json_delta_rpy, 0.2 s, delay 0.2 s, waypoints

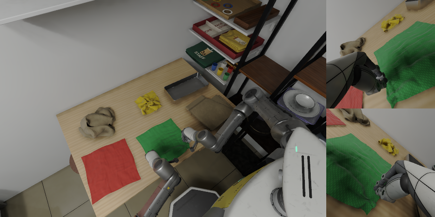R 472 -120 53, 0 0 -100, 100 1 0, 0, tips 19 49 132, 26 55 136, 6 46 132, -11 53 131. L 473 121 53, 0 0 -100, -100 0 0, 0, tips 18 -45 134, 26 -54 135, 7 -52 135, -11 -54 131. Base. Camera 194 273 1087, 45 -33 -83, -57 -82 2

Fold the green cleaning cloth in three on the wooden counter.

{"right": {"position": {"x": 13.8, "y": -1.2, "z": 13.5}, "thumb": {"thumb_x": 2.1, "thumb_y": 11.2, "thumb_z": -5.5}, "index": {"index_x": -3.6, "index_y": -10.2, "index_z": -4.7}, "middle": {"middle_x": 0.3, "middle_y": 3.9, "middle_z": 1.3}, "ring": {"ring_x": 0.0, "ring_y": 2.1, "ring_z": 0.1}}, "left": {"position": {"x": 14.2, "y": 0.3, "z": 13.5}, "rotation": {"roll": 0.0, "pitch": 0.0, "yaw": -0.2}, "thumb": {"thumb_x": 1.2, "thumb_y": -7.1, "thumb_z": -3.3}, "index": {"index_x": -1.7, "index_y": 3.4, "index_z": -1.8}, "middle": {"middle_x": -1.1, "middle_y": -0.1, "middle_z": -1.5}, "ring": {"ring_x": 0.0, "ring_y": -2.2, "ring_z": 0.1}}, "base": {"forward": -0.5, "left": 0.0, "turn_left": 0.0}}
